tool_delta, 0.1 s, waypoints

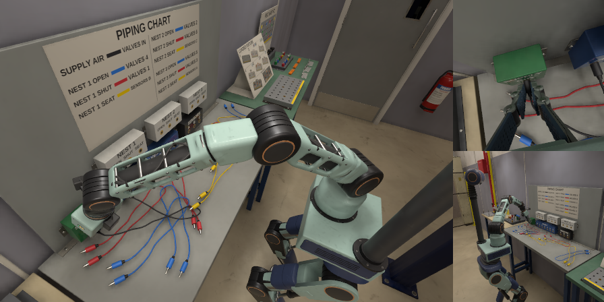R -329 635 334, -39 90 18, 42 0 91, 13. Base. Camera 696, 5 67 74, 100 -8 0

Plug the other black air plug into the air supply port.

R498499497500500501510 B499500500
